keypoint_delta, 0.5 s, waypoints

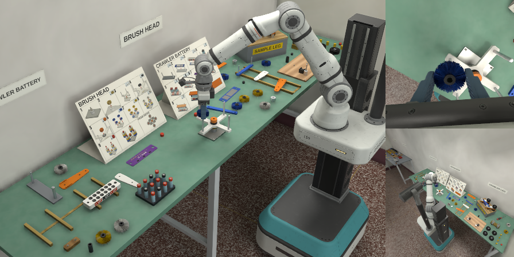R 43 1093 1658, 0 100 0, -3 0 100, 51. Base. Camera 1239, 0 58 82, 100 0 0

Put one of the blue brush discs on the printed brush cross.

R501518500500500505500500496 B500500500
